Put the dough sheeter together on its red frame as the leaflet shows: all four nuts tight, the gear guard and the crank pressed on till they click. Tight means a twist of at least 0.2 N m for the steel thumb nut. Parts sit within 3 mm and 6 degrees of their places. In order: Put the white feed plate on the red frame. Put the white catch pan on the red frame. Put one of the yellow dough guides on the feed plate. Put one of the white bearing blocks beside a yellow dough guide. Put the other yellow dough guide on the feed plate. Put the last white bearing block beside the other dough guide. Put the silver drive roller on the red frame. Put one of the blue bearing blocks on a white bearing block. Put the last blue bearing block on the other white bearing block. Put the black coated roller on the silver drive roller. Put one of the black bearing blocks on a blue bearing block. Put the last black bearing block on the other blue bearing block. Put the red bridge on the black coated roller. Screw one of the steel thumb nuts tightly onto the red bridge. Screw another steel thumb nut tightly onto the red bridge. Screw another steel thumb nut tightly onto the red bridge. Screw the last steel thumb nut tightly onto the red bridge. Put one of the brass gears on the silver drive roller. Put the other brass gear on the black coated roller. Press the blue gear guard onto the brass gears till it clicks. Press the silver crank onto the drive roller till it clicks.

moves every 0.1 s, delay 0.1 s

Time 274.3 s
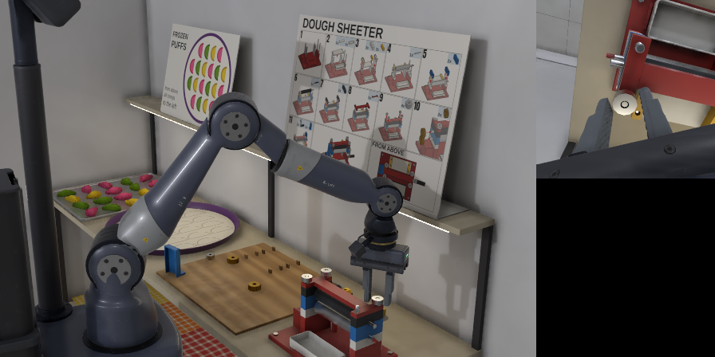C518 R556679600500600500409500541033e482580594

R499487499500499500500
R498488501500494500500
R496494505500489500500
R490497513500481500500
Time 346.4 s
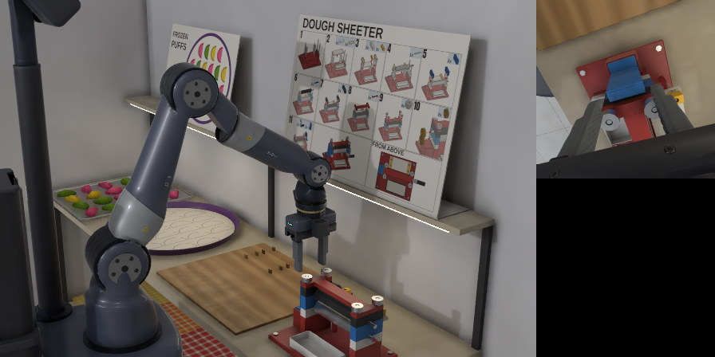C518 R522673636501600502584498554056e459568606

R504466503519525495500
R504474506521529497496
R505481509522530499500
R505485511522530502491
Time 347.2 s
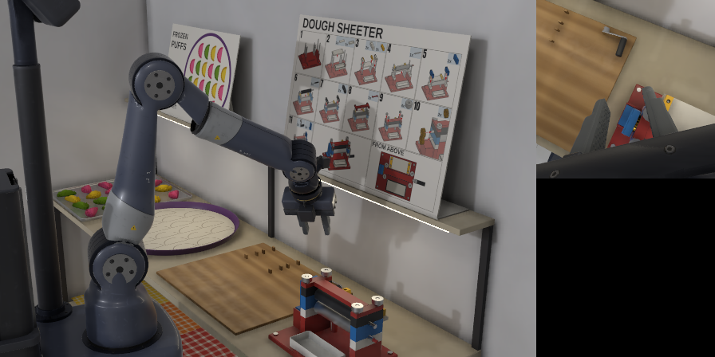C518 R527656643521584550595495468039e445561595

R508506516519526518500
R509510517517525520494
R510514518516524523500
R510517518514523526497
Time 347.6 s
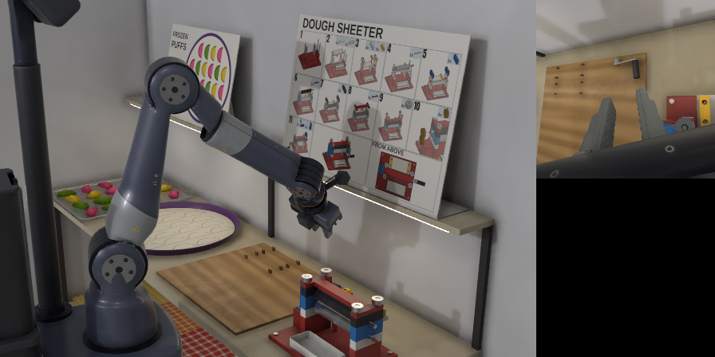C518 R531661652520574565567538436026e455565597

R510521518511521528500
R510524520510521530500
R511526520507520530500
R511527520505519531500
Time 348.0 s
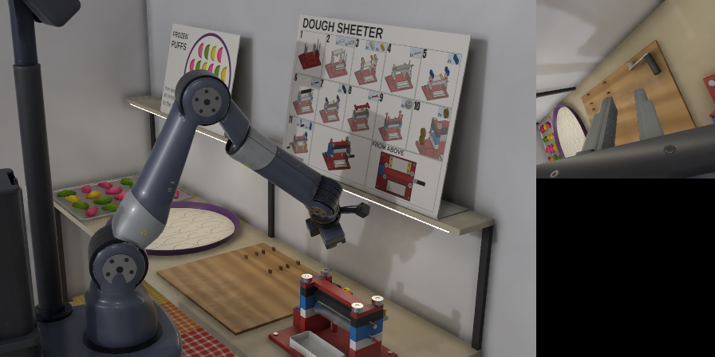C518 R535669659511571570527566430023e466570601

R511529520502518532500
R510532520500518533500
R510533520498518533500
R509534520496517533500
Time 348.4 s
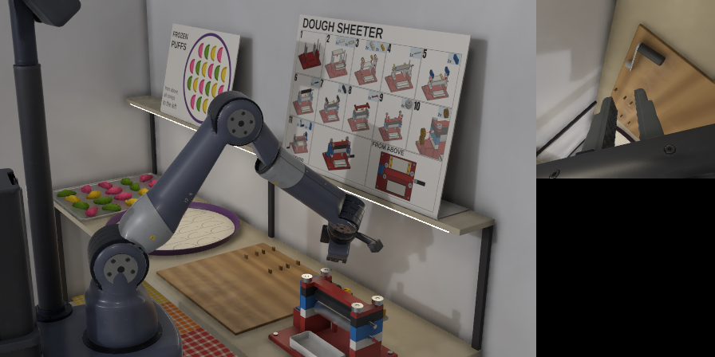C518 R541685669493571570468565431023e485586609

R507531518495515530500
R505528515494513526500
R503520511495510517500
R500513508496506510500
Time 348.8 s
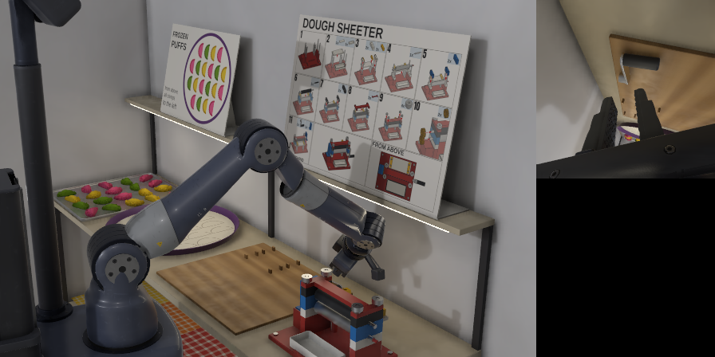C518 R543696676479571567437543435023e494598614

R499505504498503504500
hold
hold
hold
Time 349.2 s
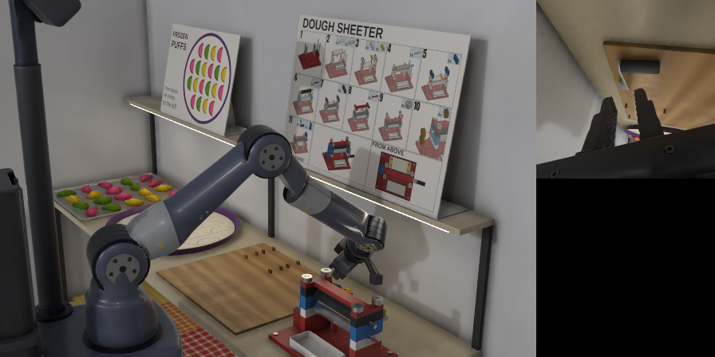C518 R543698678478572566432537437023e495602616

R498506506500500500497
R496514513500501500500
R493521519
R492523521500501501500
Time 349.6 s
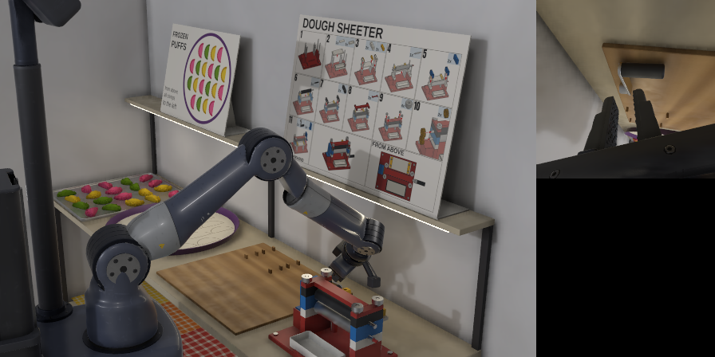C518 R542703681478572566431537437020e496604618

R494518518497501506500
R497510511493500510500
R498504504492500510500
R498502502494500508500
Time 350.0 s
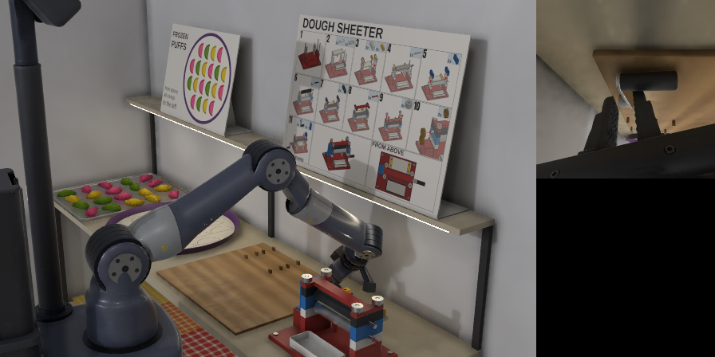C518 R540710688471574561428525435020e498611624

R499501501495500508500
R499502501495500508500
R499502501495500507500
R498502501495500507500
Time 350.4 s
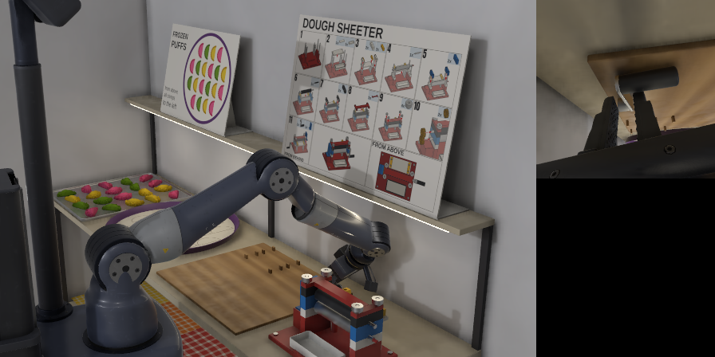C518 R540711689462575554426510434020e500619627

R497503502496500507500
R497503502496500505500
R498502501497500503500
hold
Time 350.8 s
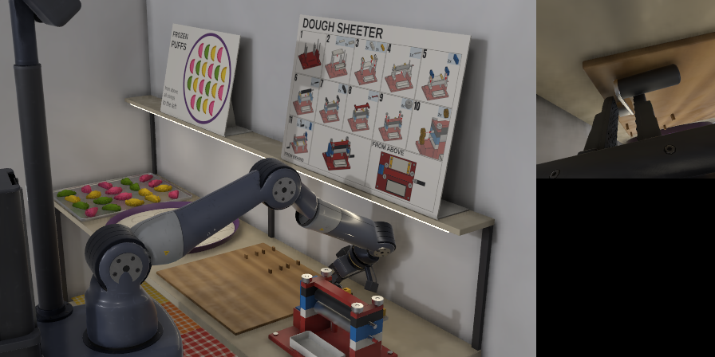C518 R539712690456575550425500434020e501623628

R499499499
R499499499501500500480
hold
hold
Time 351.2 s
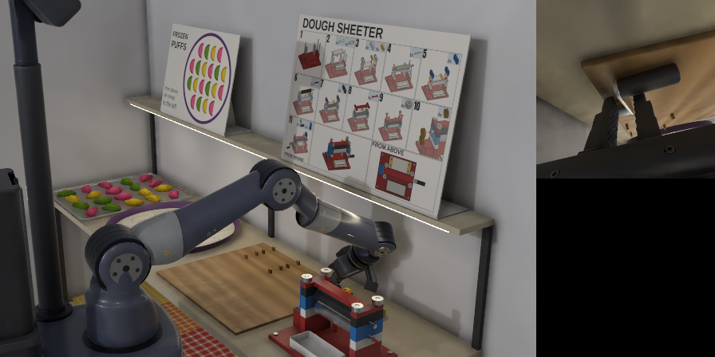C518 R539712690455574550425500434020e501624628

hold
hold
hold
hold
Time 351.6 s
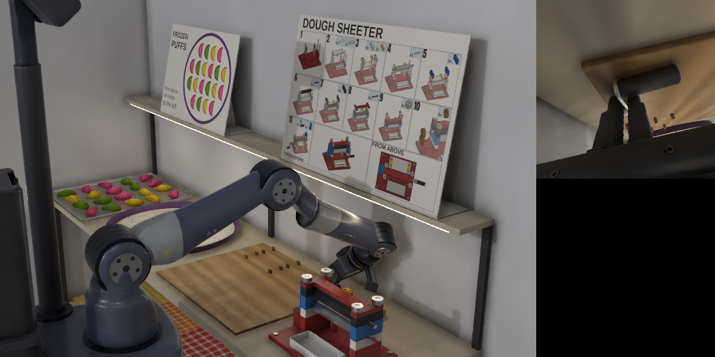C518 R539712690455574550425500434004e501624628

hold
hold
hold
R500496500504500494500
R500492500508500488500
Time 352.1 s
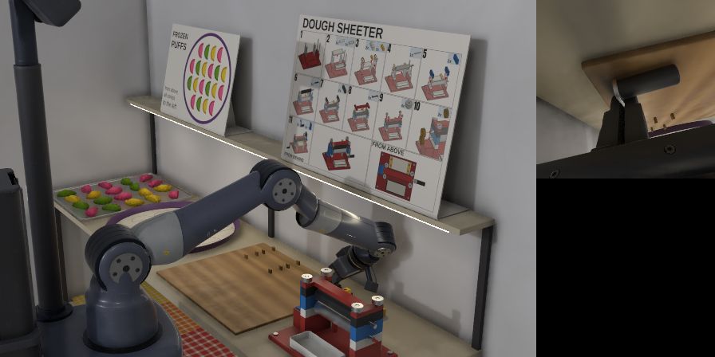C518 R539712690456574551425501434003e501624628

R500491499511500485500
R499491499511500484500
R496487497510500485500
R492481493507498487500
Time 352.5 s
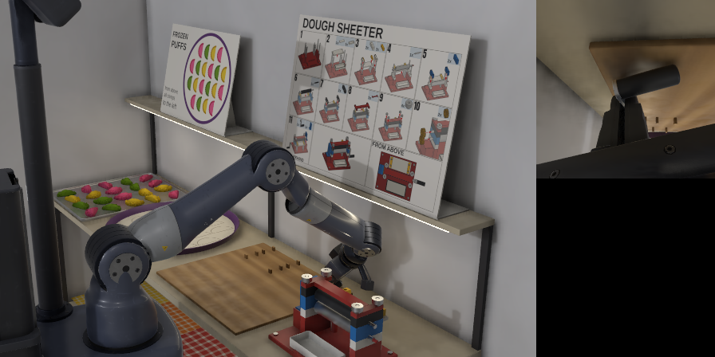C518 R539709690473573562429528436003e497612625

R484471484503496490500
R476460476499494491500
R475454469495491490500
R478454464494488489500
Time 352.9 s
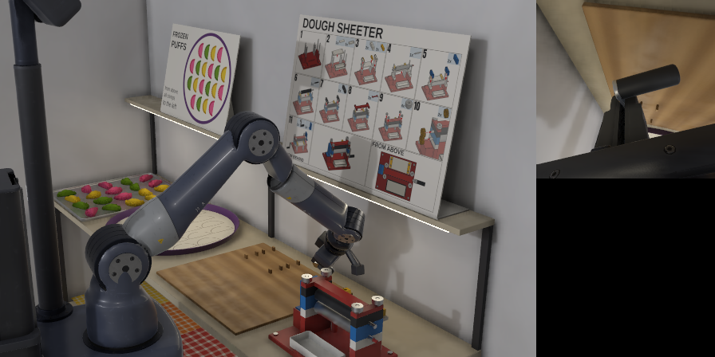C518 R531695683481575563438541433003e489595620

R484455458493485488500
R491458452492483488500
R500463446491482487500
R508468443491481487500
